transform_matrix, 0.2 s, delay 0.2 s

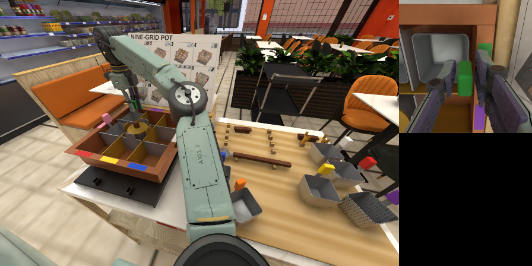R 623 492 1047, 0 0 -100, 99 11 0, 24. Base. Camera 235 31 1344, 71 27 -65, 36 -93 0
matrix: -0.115 0.993 0.004 0.623 0.993 0.115 0.002 0.492 0.002 0.005 -1.000 1.047; gripper: 0.024
base: 0.000 0.000 0.000

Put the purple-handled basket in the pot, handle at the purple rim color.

matrix: -0.111 0.994 0.004 0.622 0.994 0.111 0.003 0.488 0.002 0.004 -1.000 1.088
